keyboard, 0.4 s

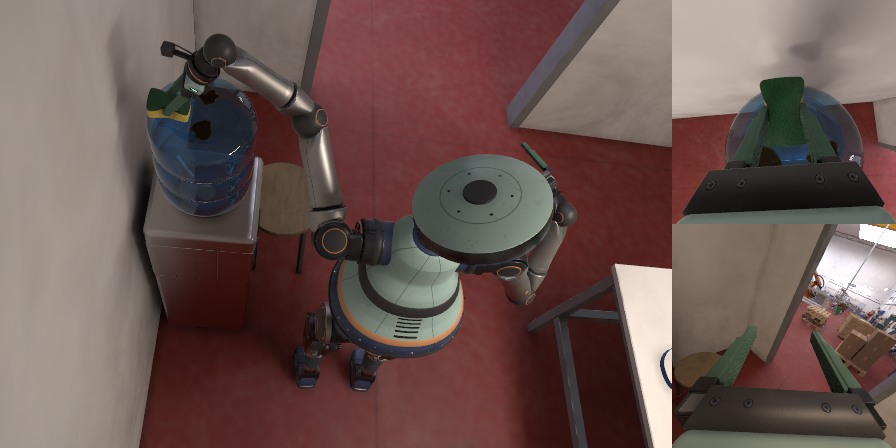R 761 1288 912, -52 7 85, 81 -29 51, 80. L -186 1124 840, -50 86 2, 2 -1 100, 43. Camera 2541, 16 88 44, 98 -18 0

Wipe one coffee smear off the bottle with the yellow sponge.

L> d57 r2 s41 x1
